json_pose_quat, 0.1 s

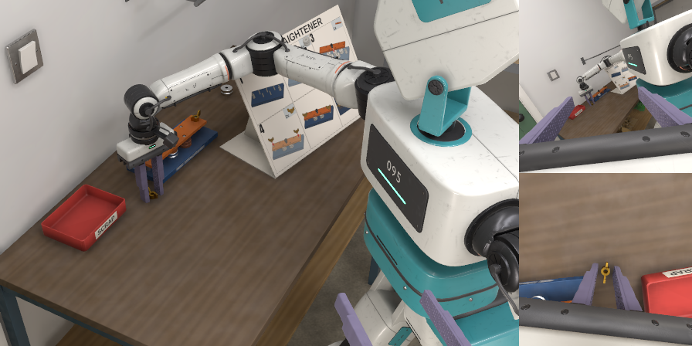R 483 -497 13, 0 0 -100, 92 39 0, 30. L 287 242 347, -8 -99 -7, -97 9 -23, 128. Base. Camera 701 837 1157, -27 -73 -63, -94 34 0
{"right": {"position": [0.483, -0.497, 0.013], "rotation": [0.000, -0.554, -0.832, 0.001], "gripper": 0.030}, "left": {"position": [0.287, 0.242, 0.347], "rotation": [0.444, 0.432, -0.590, 0.518], "gripper": 0.128}, "base": [0.000, 0.000, 0.000]}

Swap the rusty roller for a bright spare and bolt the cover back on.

{"right": {"position": [0.482, -0.496, 0.030], "rotation": [-0.033, -0.554, -0.832, -0.003]}, "left": {"rotation": [0.445, 0.432, -0.591, 0.517]}}
